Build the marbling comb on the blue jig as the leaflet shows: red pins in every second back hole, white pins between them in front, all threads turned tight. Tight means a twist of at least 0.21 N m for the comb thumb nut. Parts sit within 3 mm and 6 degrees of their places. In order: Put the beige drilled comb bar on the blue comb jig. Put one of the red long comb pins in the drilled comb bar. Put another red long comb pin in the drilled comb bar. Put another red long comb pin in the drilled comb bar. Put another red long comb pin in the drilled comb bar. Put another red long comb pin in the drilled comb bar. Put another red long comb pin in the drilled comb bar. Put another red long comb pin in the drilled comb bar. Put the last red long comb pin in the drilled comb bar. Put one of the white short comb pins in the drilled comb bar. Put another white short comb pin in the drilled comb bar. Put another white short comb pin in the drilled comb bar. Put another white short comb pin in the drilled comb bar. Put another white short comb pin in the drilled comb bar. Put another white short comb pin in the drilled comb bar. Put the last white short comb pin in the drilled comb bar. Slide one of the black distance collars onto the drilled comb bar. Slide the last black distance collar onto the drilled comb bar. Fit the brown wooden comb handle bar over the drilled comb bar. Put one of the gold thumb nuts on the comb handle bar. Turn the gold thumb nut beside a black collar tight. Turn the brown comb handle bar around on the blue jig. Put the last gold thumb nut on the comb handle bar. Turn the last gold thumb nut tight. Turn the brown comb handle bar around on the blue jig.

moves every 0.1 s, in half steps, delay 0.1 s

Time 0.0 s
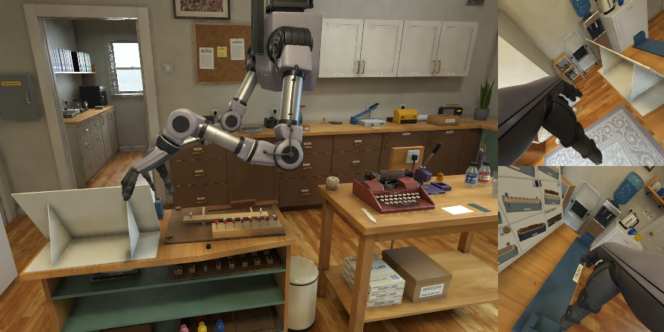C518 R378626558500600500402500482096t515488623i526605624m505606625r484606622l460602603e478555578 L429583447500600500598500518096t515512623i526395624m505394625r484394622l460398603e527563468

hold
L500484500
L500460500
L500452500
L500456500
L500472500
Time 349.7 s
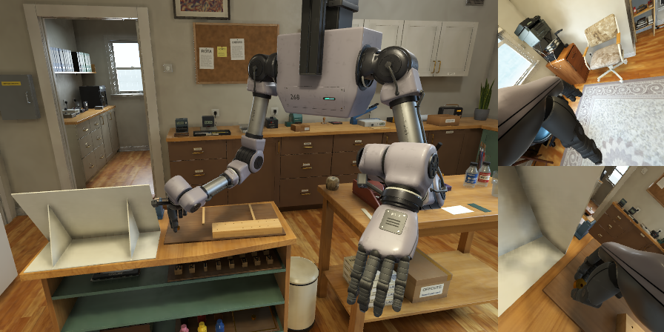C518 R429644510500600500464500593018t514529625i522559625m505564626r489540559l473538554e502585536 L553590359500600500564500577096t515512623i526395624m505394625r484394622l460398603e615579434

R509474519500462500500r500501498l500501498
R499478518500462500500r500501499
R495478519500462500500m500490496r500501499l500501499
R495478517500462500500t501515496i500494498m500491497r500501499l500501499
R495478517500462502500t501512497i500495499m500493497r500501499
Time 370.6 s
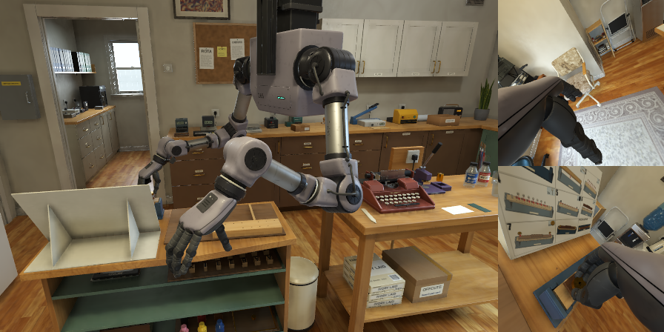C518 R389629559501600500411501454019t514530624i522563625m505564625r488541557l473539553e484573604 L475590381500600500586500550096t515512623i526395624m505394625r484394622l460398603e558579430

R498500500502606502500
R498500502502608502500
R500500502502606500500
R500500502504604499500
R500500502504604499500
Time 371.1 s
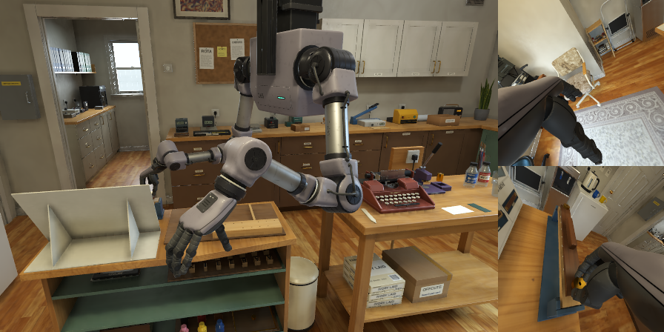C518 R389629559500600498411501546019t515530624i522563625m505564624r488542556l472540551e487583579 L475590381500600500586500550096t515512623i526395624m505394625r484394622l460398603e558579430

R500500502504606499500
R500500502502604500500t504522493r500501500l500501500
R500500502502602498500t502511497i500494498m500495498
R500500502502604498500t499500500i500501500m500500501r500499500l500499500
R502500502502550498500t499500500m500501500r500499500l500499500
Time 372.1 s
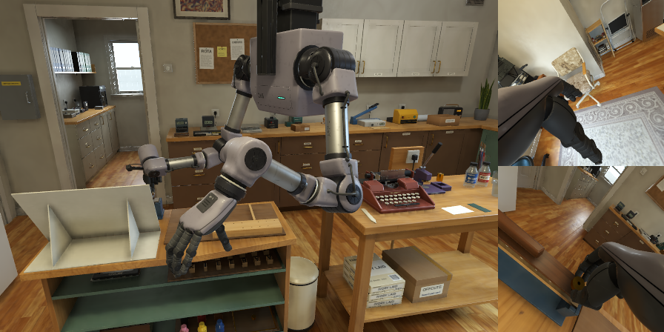C518 R389629559500600500463501593024t515527624i522566625m505566625r488542556l472539551e476582562 L475590381500600500587500550096t515512623i526395624m505394625r484394622l460398603e558579430

R500496500500394502500i500504500r500499506l500499506
R500498500498392502500t500499500i500501500r500499506l500498505
R500498498498396500500r500499505l500499504
R500498498498394500500l500500503
R502498500498396502500r500500502l500500502
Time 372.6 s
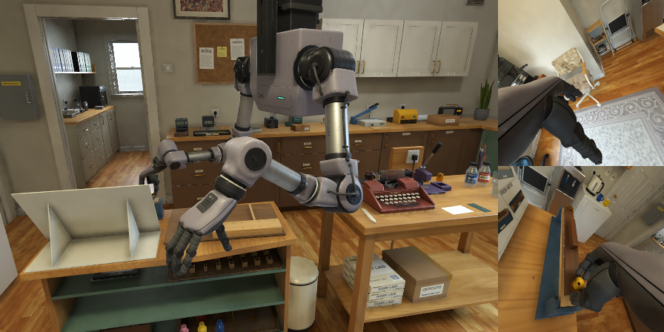C518 R389629559501600501403501523032t515523624i523571625m505570625r489540563l473537557e488582585 L475590381500600500587500550096t515512623i526395624m505394625r484394622l460398603e558578430

R502498500498396500500r500500501
R500498500498396500500
R498496500496396501500r500500501
R500496502496396501500
R500496500498398498500
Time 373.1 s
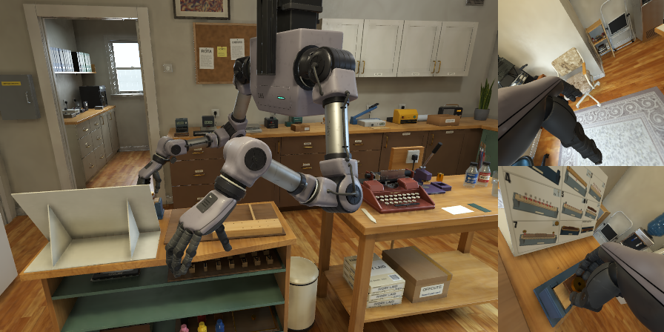C518 R389629559500600501425501433032t515523624i523570625m505570625r489540566l473537559e480569608 L475590381500600500586500550096t515512623i526395624m505394625r484394622l460398603e558579430

R500498498498396498500
R498496498498396498500
R500496500498394500500
R500498498498396498500
R500502500498396498500t500503500i500496500m500497500
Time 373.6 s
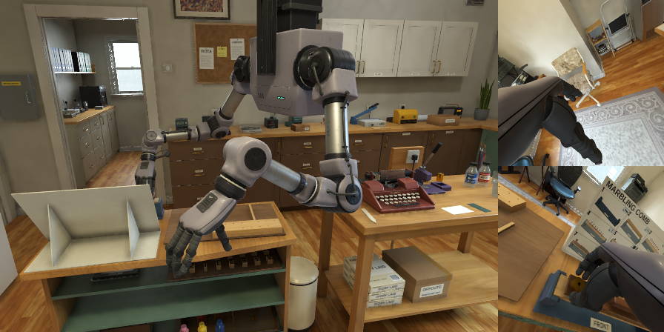C518 R389629560499600501511501401032t515523624i523570625m505570625r489540566l473537559e461565602 L475590381500600500586500550096t515512623i526395624m505394625r484394622l460398603e558579430

R500502498500394498500t500504500i500495500m500496500
R500500498500422498500t500504500i500495500
R499498496500462498500t500504500i500495500m500496500
Rt500499500i500495500m500496500
R502500500t500498500i499495500m500496501
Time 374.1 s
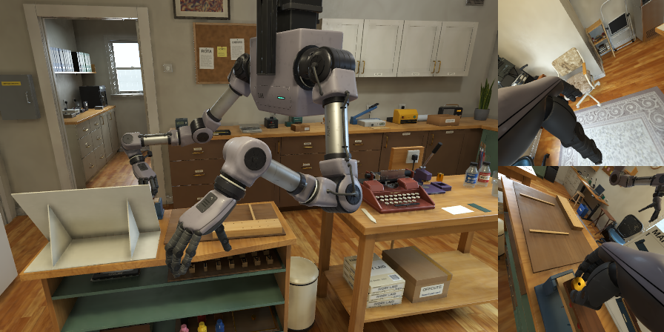C518 R389629559500600499574499433024t515526624i522565625m505566625r489540566l473537559e446564580 L475590381500600500586500550096t515512623i526395624m505394625r484394622l460398603e558579430

Rt501505499i500497499m500499500
Rt501516496i499493497m500495497r500500497l500500498
R498500500502526500500t502525492i499489495m500491495
R498502500502568500500t502525492i499488496m500490495r500500497l500500497
R500502500500596502500t502520494i499490497m500491497r500500497
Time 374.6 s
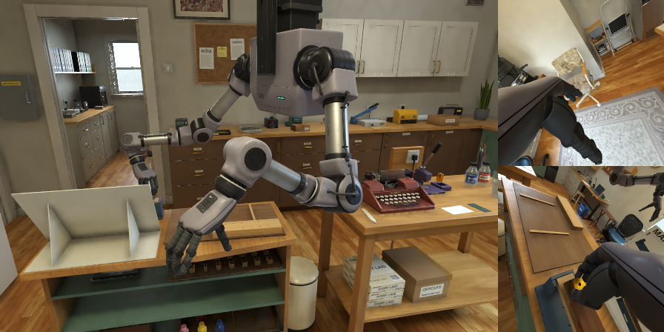C518 R389629559500600500570500428019t515528624i522562625m505563624r489540564l473537558e447565582 L475590381500600500586500550096t515512623i526395624m505394625r484394622l460398603e558579430

R498500500498602502500t503520494i499489497m500490496r500500497l500500498
R498500500498602500500t503522493i499487496m500489496r500500497l500500498
R498500500498604500500r500500497l500500498
R498502500498606502500t503523492l500501498
R498502500498606502500r500501497l500501498
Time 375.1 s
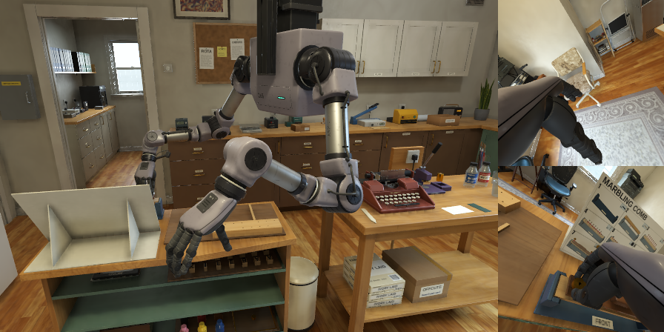C518 R389629559501600501486501401018t514529624i522562625m505563624r489540560l473537555e465565606 L475590381500600500587500550096t515512623i526395624m505394625r484394622l460398603e559578430

R498502500500602502500
R498500500500604502500
R498500500501602504500r500501499l500501498
R498502502503604504500
R498502502502604502500
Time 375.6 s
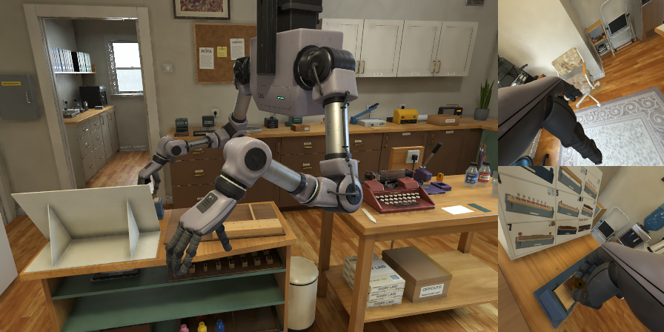C518 R389629559501600499411501454018t514529624i522562625m505563625r488541557l473539552e484573604 L475590381500600500586500550096t515512623i526395624m505394625r484394622l460398603e558579430

R498502502502606500500r500501499l500501499
R499502504504604499500
R501502504504602499500
R502502502504604499500
R502502502504602499500
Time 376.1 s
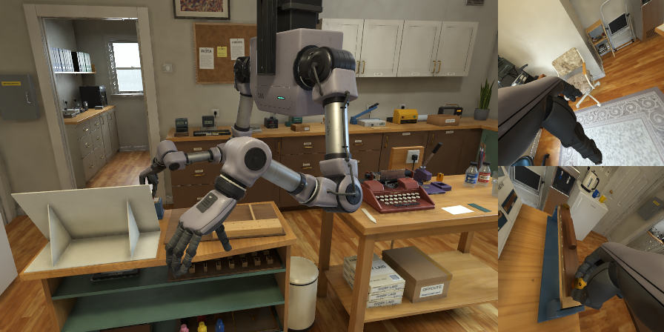C518 R388629559500600499411501546018t514529624i522562625m505563625r488543555l472540550e487583578 L475590381500600500586500550096t515512623i526395624m505394625r484394622l460398603e558579430

R502502502502602500500
R500502502502604500500t504522493i499488496
R500502502502602498500t502511497i500494498m500495498
R502500502502602498500t499500500i500501500m500500501
R502500500502550498500t500499500m500501500
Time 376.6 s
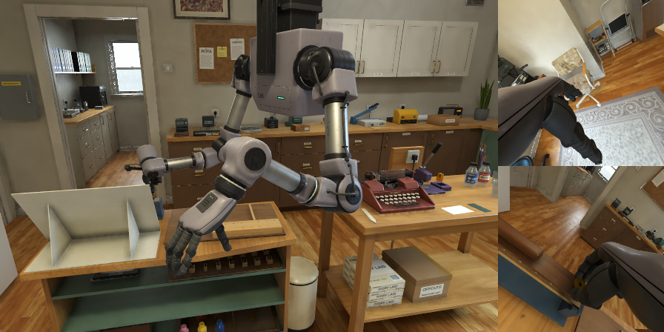C518 R388629560499600500486500599019t515529624i522562625m505563625r488543555l472540550e471581559 L475590381500600500586500550096t515512623i526395624m505394625r484394622l460398603e558579430

R502500500500466498500
R504502499500414498500t500499500i500501500m500501499
R502500500500398500500i500501500
R498496500498394502500t499496500i501505500m500505500r500500501l500500501
R498494500498396502500t500496500i501507500r500499505l500499504
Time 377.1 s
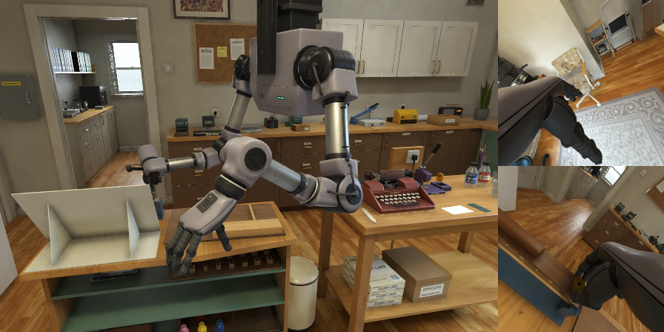C518 R389629559501600500462500593024t514526624i522565626m505565625r488543555l472540550e476582562 L475590381500600500587500550096t515512623i526395624m505394625r484394622l460398603e558579430

R500496498500394502500i501505500l500499505
R500496498498396502500t501500500r500499505l500499504
R500496500498394500500r500499505l500499504
R500496500498396500500r500499505l500499504
R500498498498394502500r500499504
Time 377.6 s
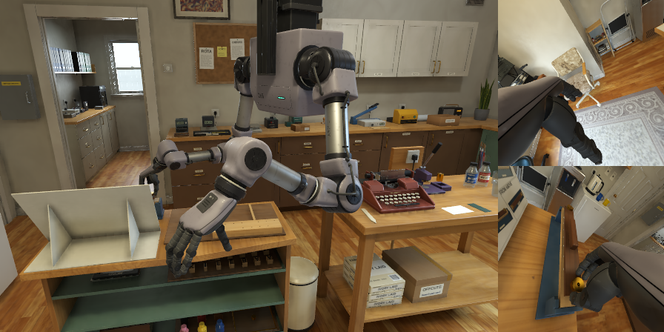C518 R389629559501600501403501523032t515523624i523571626m505570625r489541562l473539556e488582585 L475590381500600500587500550096t515512623i526395624m505394625r484394622l460398603e558578430

R500498498496394503500
R500496500496394501500
R500494500496398501500
R500494498496396501500
R500496498498394500500
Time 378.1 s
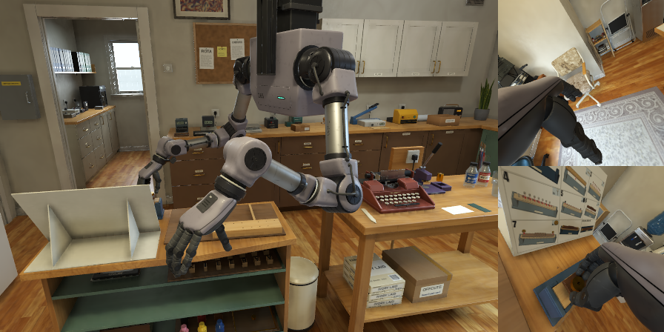C518 R389629559501600501425501434032t515523624i523571626m505570625r489540566l473538559e480569608 L475590381500600500586500550096t515512623i526395624m505394625r484394622l460398603e558579430

R498496498498394500500
R498494498496396499500
R500496498498394498500
R500498498498394498500i500499500
R500500498498396498500t500503500i500495500m500497501
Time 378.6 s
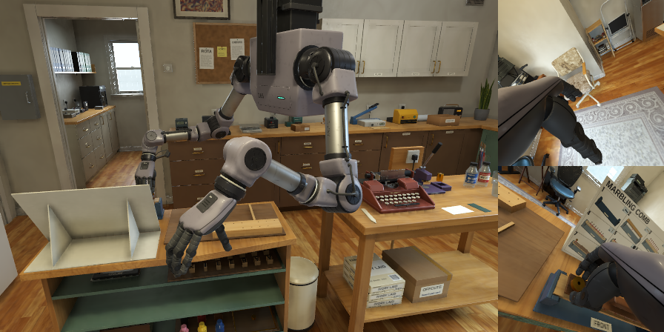C518 R389629560500600501511501401032t515523624i523571626m505570625r489540566l473538559e460565601 L475590381500600500586500550096t515512623i526395624m505394625r484394622l460398603e558579430

R498500498500394500500t500505500i499494500m500496501
R498500498500422500500i499494500m500495500
R499498496500462498500t500504500i499494500m500494500
Rt500499500i499494500m500494500
R500500500502498500500i500499500m500497500
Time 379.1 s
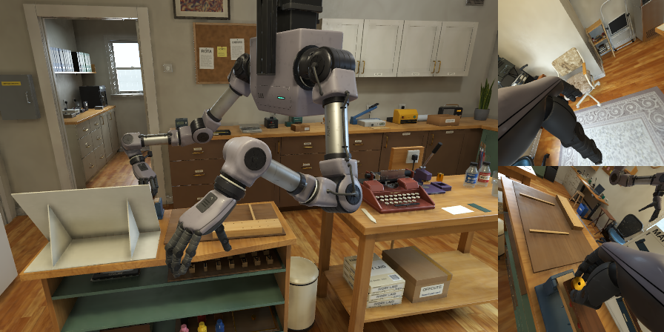C518 R389629559500600499574499432023t515527625i522565626m505565626r489540566l473538559e446564580 L475590381500600500586500550096t515512623i526395624m505394625r484394622l460398603e558579430

Rt501511498i500494498m500496498r500500499
Rt502522493i499491496m500493496r500500497l500500498
R498500500500526500500t502528490i499487495m500490494
R500502500500566502500t502526491m500489495r500500497l500500498
R500502502500594502500i499486496m500488495r500500497l500500498
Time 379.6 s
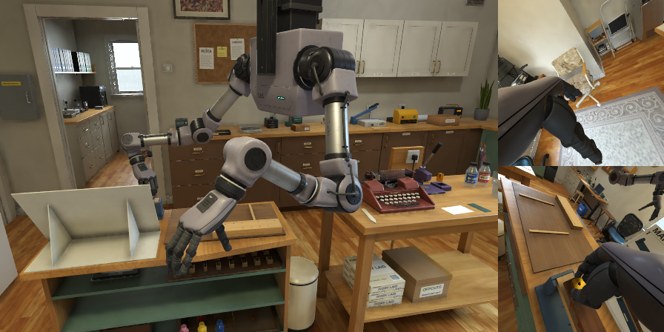C518 R389629559500600500569500428019t515529624i522563625m505563625r489540563l473538557e447564582 L475590381500600500586500550096t515512623i526395624m505394625r484394622l460398603e558579430

R500500502500602500500m500487495l500500498
R500500500498606500500r500500497l500500498
R500500500498604502500
R500500500498606502500t504525491r500501497l500501498
R500502500498602502500
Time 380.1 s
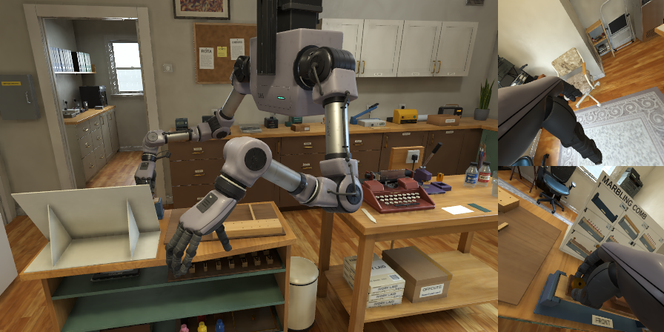C518 R389629559501600501485501401019t514529624i522562626m505563625r489540559l473538555e465565606 L475590381500600500587500550096t515512623i526395624m505394625r484394622l460398603e559578430

R500502500498602502500
R500500500500602502500r500501499l500501498
R500500502500604502500
R500502502500604502500
R500502502502604502500i499486495r500501499l500501499
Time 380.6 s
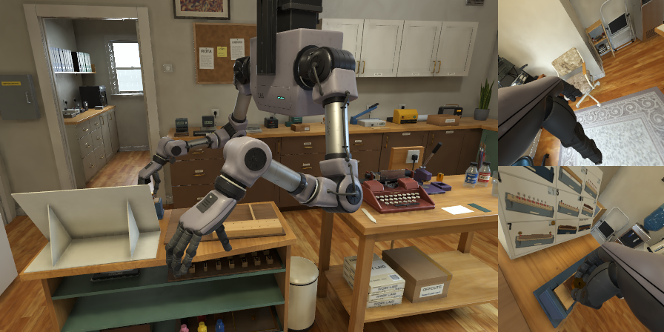C518 R389629559501600499411501454019t514529624i522562626m505563625r488542557l472540552e484573604 L475590381500600500586500550096t515512623i526395624m505394625r484394622l460398603e558579430

R498502502504602501500
R500502502504604499500
R501500504502604500500
R501500504502604500500
R500502502504606499500
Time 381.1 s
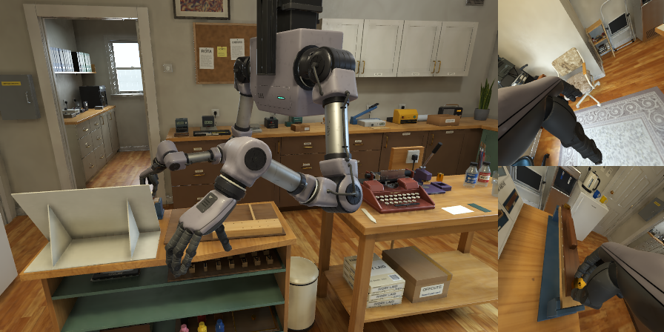C518 R389629559500600499415501553018t515529624i522562626m505563625r488543556l472541551e485584574 L475590381500600500586500550096t515512623i526395624m505394625r484394622l460398603e558579430

R500502502504606499500
R502500502502604500500t504524492i499488496m500489495
R502500502502602498500t502512497i500494498m500494498
R500500502502602498500t499500500i500500501m500499500
R500500502502550500500t499500500i500501500m500501500
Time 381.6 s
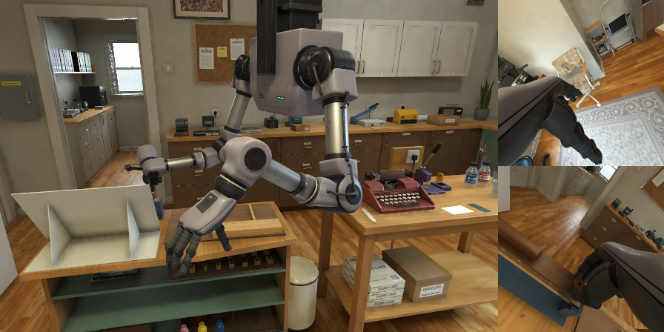C518 R389630560500600500486500599019t515528624i522562626m505563625r488543556l472541551e471581559 L475590381500600500586500550096t515512623i526395624m505394625r484394622l460398603e558579430

R500500500500470500500t500500499
R504502499500414498500t501500499i500501499m500501499
R502500500500396498500t500499500i500501500m500502500
R500496500500394500500t500496500i501505500m500505500r500500501l500500501
R500494498498394502500i501507499m500506500r500499505l500499504
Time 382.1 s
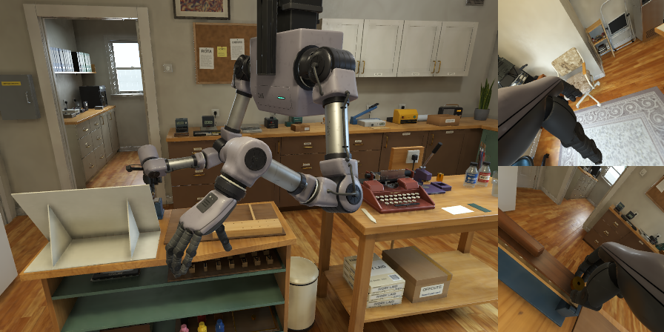C518 R389630560501600500463500593024t515526624i522565626m505565625r488543556l472541551e476582562 L475590381500600500587500550096t515512623i526395624m505394625r484394622l460398603e558579430

R500496498498394502500m500504500r500497506l501497505
R500496500498396502500t500500501i500502500r500498507l501498506
R500496500498392502500t500501500r500499505
R500498500498394502500t500501500r500500504l500500503
R500496498498394500500
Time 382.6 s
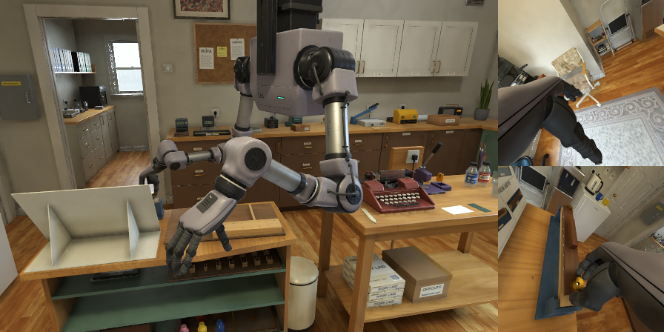C518 R389629560501600501403501524033t515523625i523571625m505570625r489540564l473538558e488582585 L475590381500600500587500550096t515512623i526395624m505394625r484394622l460398603e558578430

R500496498496392501500
R500496498496396501500
R502496500496396501500
R500494498496394501500
R500494500496396501500
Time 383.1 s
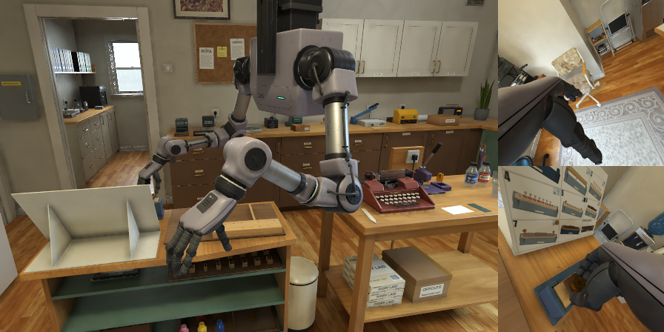C518 R389630559501600501425502434032t515523624i523571626m505570625r489540566l473538559e480569608 L475590381500600500586500550096t515512623i526395624m505394625r484394622l460398603e558579430

R500496498496394501500
R500496498498396500500
R499496496498396500500
R498498498498396498500i500499500
R498500498498394498500t500503500i500495500m500496500
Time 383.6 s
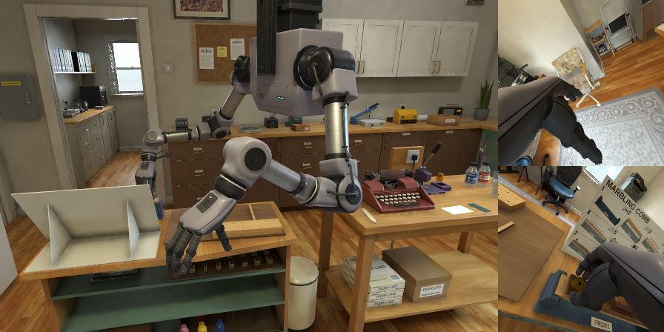C518 R390629560500600501509501400032t515523624i523570626m505570625r489540566l473538559e461565602 L475590381500600500586500550096t515512623i526395624m505394625r484394622l460398603e558579430

R500500498500396500500t500505500i499494500m500495500
R502500498500422500500i499494500m500495500
R499498496500462498500t500504500i499494500m500495500
Rt500499500i499494500m500495500
Rt500501500i500498500m500499500
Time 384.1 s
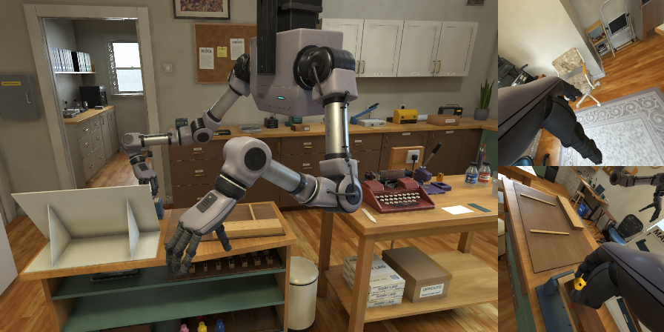C518 R390629560500600499574499433022t515527624i522564626m505565625r489540566l473538559e446564580 L475590381500600500586500550096t515512623i526395624m505394625r484394622l460398603e558579430

Rt500511497i500495498m500496498r500500499l500500499
R498500500t501522493i499491496m500493496r500500497l500500497
R498502500500530502500t502527491i499487495m500489495
R498502498500572502500t502525491r500500497
R500500500500596500500t502524492i499487495m500488495r500500497l500500498
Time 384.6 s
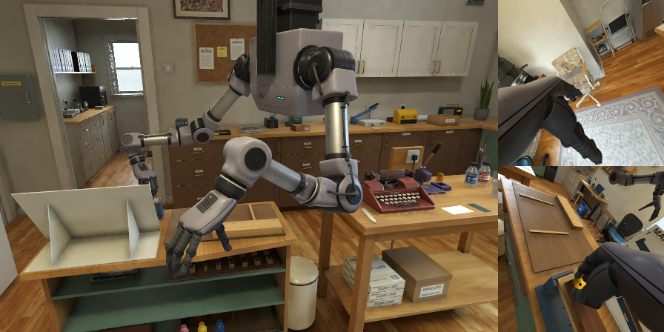C518 R389630560500600500569500427018t516530624i522562625m505564625r489540564l473538557e447565582 L475590381500600500586500550096t515512623i526395624m505394625r484394622l460398603e558579430

R498500498500602500500l500500498
R498500498498606502500m500487495r500500497l500500498
R498500498498604502500i499487496m500488495l500501498
R496500501498606502500r500501497l500501498
R496502501498604502500
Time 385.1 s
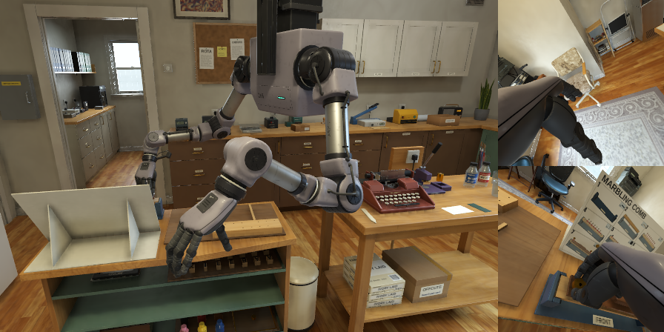C518 R390630559501600501484501401018t515530624i522561625m505563625r489540559l473538554e466565606 L475590381500600500587500550096t515512623i526395624m505394625r484394622l460398603e559578430

R498502500500604502500r500501498l500501498
R498500502500606502500
R498500502501604504500
R498502502503606504500r500501499l500501499
R498502502502606502500
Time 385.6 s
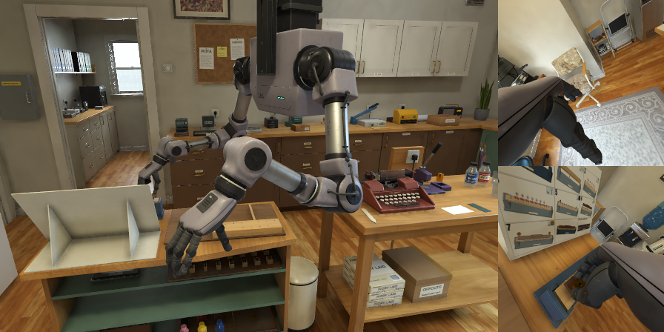C518 R389629559501600499407500464018t515530624i522561625m505564625r488542557l472540551e486576599 L475590381500600500586500550096t515512623i526395624m505394625r484394622l460398603e558579430

R499502504502604500500
R501502506504602499500
R501502504504606499500
R503504504504606499500
R503502504504602499500
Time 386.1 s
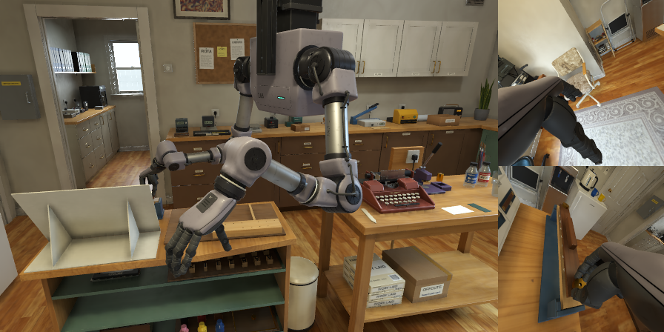C518 R388629559500600499412501548018t515530624i522561625m505564625r488542556l472541551e487583578 L475590381500600500586500550096t515512623i526395624m505394625r484394622l460398603e558579430

R503502504504604499500
R503502504502602500500t503522493i499489496m500489496r500501500
R505502503502602498500t501510497i500495498m500495498
R504502501502600498500t499500500i500500499m500501500r500499500
R504500501502540498500t499500500i500501500r500499500
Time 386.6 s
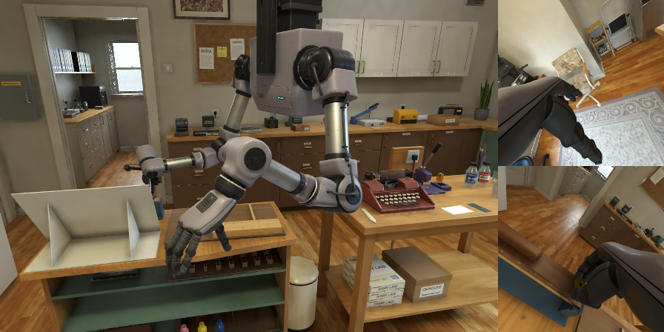C518 R388630560499600499489501599018t515529624i522561625m505563625r488543556l472541551e470581558 L475590381500600500586500550096t515512623i526395624m505394625r484394622l460398603e558579430

R502500500500460500500t500499500m500501500
R504500499500412500500i500501501
R502498500500396500500t499499500i500501500m500502500
R500496500500394500500t499496500i501506500m500505500r500500502l500499501
R498494500500392502500t499495500i501507499r500499505l500499504
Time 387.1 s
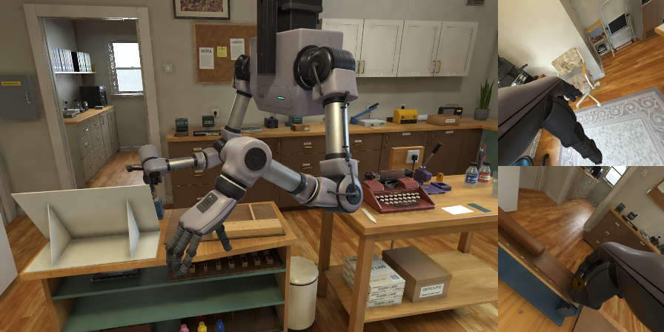C518 R389630560501600500461500592024t515526624i522565626m505565625r488542556l472541551e476583562 L475590381500600500587500550096t515512623i526395624m505394625r484394622l460398603e558579430

R500496498498392502500r500498506l500499504
R500496498498394502500t500499500i500502500r500498506l500499505
R500496498498392502500t501501500r500499505l500499504
R500496498498394502500i500499500l500499504
R500496498496396503500r500500502l500499503
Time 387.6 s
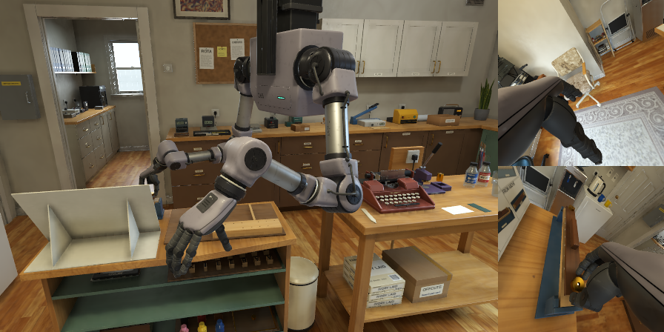C518 R389630559501600501402501521034t515522624i523571626m505570625r489540564l473539557e489582585 L475590381500600500587500550096t515512623i526395624m505394625r484394622l460398603e558578430

R500494498496396501500
R500494500498394500500
R498494498496396503500
R498496498496394501500
R498494498496394501500
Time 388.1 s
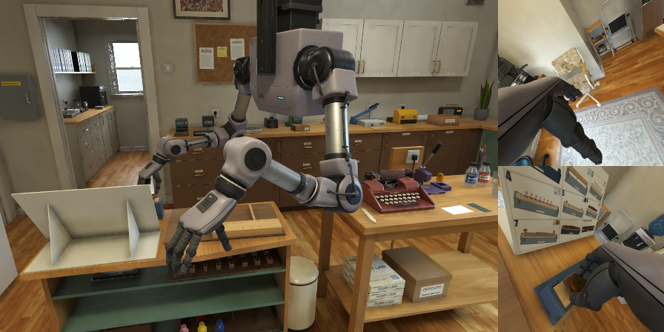C518 R389630559501600501426502433032t515523624i523571625m505570625r489540566l473538559e480569608 L475590381500600500586500550096t515512623i526395624m505394625r484394622l460398603e558579430

R498494498496394501500
R500494498498394500500
R500496498498392500500
R497498496498396500500t500501500
R498500498498394498500t500504500i500496500m500496500
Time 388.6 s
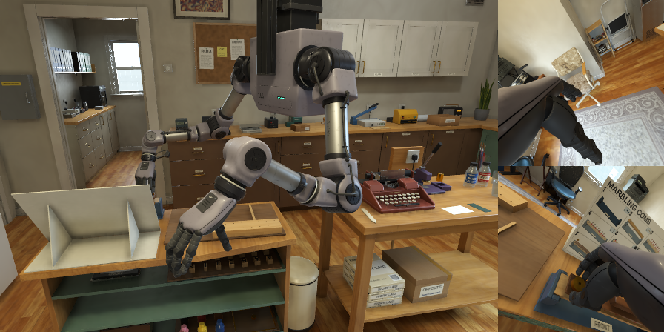C518 R390629560500600501512501401032t515523624i523571625m505570625r489540566l473538559e460565601 L475590381500600500586500550096t515512623i526395624m505394625r484394622l460398603e558579430

R498500498500396498500t500505500i500495500m500495500
R499498496500426500500t500505500i500495500m500495500
R499498496500466500500t500505500i500495500m500495500
Rt499500500i500495500m500495500
R500500500502498500500i500495500m500500499
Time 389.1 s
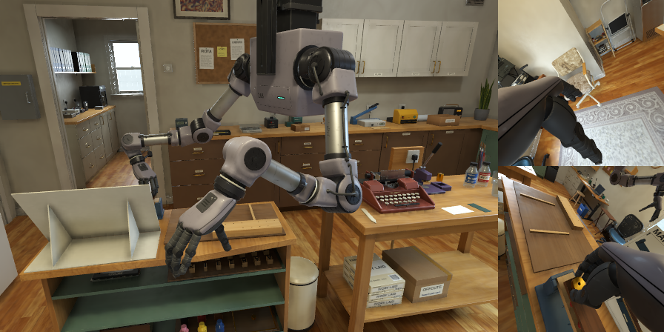C518 R389630560500600499574499433023t515527625i522565625m505565625r489540566l473538559e446564580 L475590381500600500586500550096t515512623i526395624m505394625r484394622l460398603e558579430

Rt500508498i500497499m500497498
Rt502520494i500494497m500493497r500500498l500500498
R498502500500532502500t503526491i499491496m500490496r500500497
R498502498500576502500t502521494i499491497m500491497l500500497
R502502500500602500500t502521493i499490497m500489496r500500497
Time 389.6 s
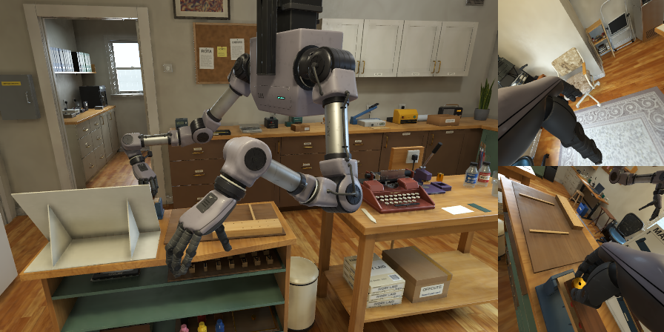C518 R389630559500600501568501427019t515530624i522563625m505564625r489540564l473538558e447565582 L475590381500600500586500550096t515512623i526395624m505394625r484394622l460398603e558579430

R500500500498608500500t502523491i499488496m500488495r500500497l500500498
R500500500498610500500t503526490i499487496m500486494l500500498
R500500500498612502500r500500497l500500498
R500502498498610502500l500500498
R500502498498610502500r500501497l500501498
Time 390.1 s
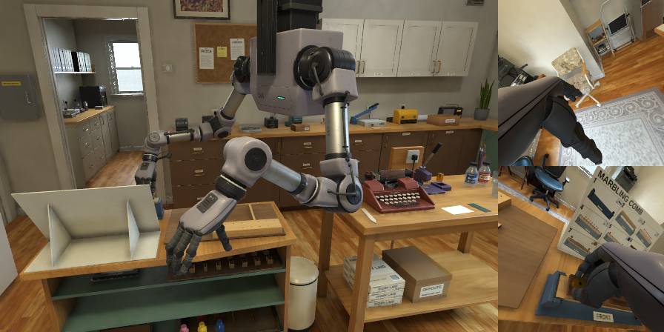C518 R389630559501600501478502402018t515530624i522563625m505564625r489540560l473538555e467565607 L475590381500600500587500550096t515512623i526395624m505394625r484394622l460398603e559578430

R498500500498610502500
R498500500500610502500
R498500500502608502500t504527490r500501499l500501498
R498502500503612504500
R498502502503610504500
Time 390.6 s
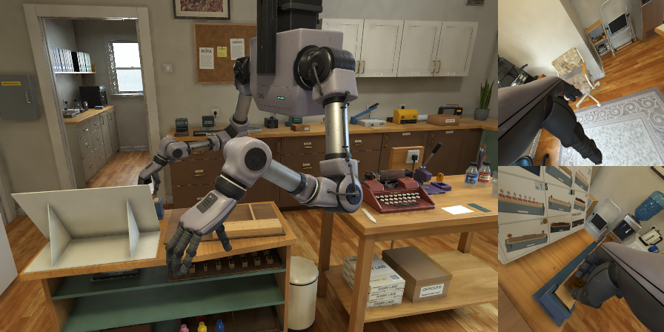C518 R389630559502600499406501466018t515530624i522563625m505564625r488541557l473539552e485575601 L475590381500600500586500550096t515512623i526395624m505394625r484394622l460398603e558579430

R498500502502610502500t503524491i499489496m500488495r500501499l500501499
R499500504502612500500t501511497i500495498m500494498l500501500
R501502504504610499500t499500500i500500501m500500501r500499500l500500501
R502500502504548499500t500499500i500501500m500501500r500499501l500499501
R502502502502458500500
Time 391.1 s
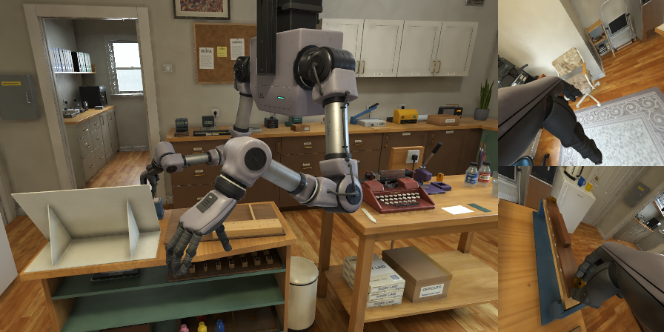C518 R388630559500600499421501562020t516529624i522564625m505564625r488542556l472540551e485584574 L475590381500600500586500550096t515512623i526395624m505394625r484394622l460398603e558579430

R503500506502406500500t500500499i500501499m500501499
R502496502500392500500t499499500i500501500m500502500
R499496496498388500500t499495500i500504500m500505500r500500501l500500501
R500494498498390500500t500495500i500505500r500499505l500499504
R502494500498390500500r500499505l500499505
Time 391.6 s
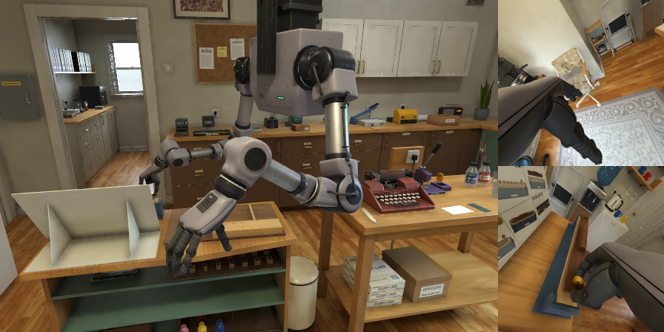C518 R389630559501600501400501496026t515526624i522567625m505567625r488541557l472539552e488579592 L475590381500600500587500550096t515512623i526395624m505394625r484394622l460398603e558578430

R502496500498390500500t500499500i500501500r500499506l500499505
R500496500496390501500r500500505l500499504
R498496498496388501500t500501500
R498496500498388500500r500500502
R500496498498390498500
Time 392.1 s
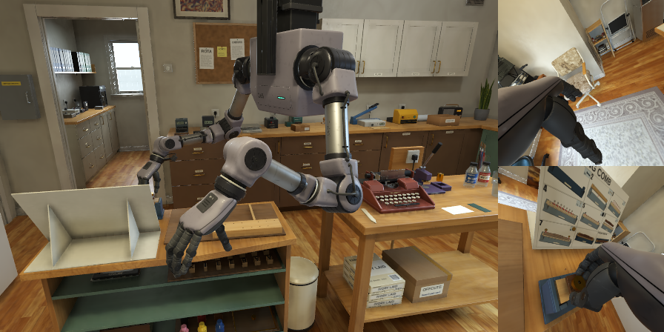C518 R389630560500600502450502414033t515523624i523570625m505570625r489540565l473538559e474566610 L475590381500600500586500550096t515512623i526395624m505394625r484394622l460398603e558579430

R500496498498390498500
R500498498496388499500
R500500498498386498500t500503500i500496500m500497500
R500502498500388498500t500504500m500496500
R499500496500422498500t500504500i500495500
